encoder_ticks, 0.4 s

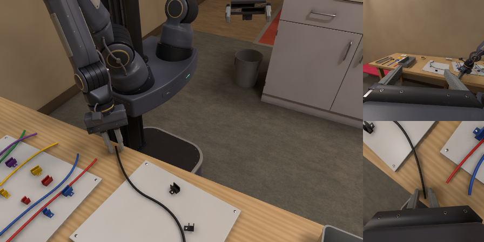R joints -47 -9 -105 143 128 -10 30, 208 -405 820, 25 -8 -96, -68 -72 -12, 22. L joints 2 6 -1 130 88 60 35, 396 47 1101, 38 -92 -7, -92 -37 -9, 110. Torso joints 467. Camera 683 -807 1429, -40 65 -65, 85 53 1
1515,1945,857,3674,3510,1938,2392,22,2073,2116,2035,3529,3052,2729,2449,110,467

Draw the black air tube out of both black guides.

1706,1935,1060,3672,3573,1902,2333,22,2073,2116,2035,3530,3052,2729,2449,110,467
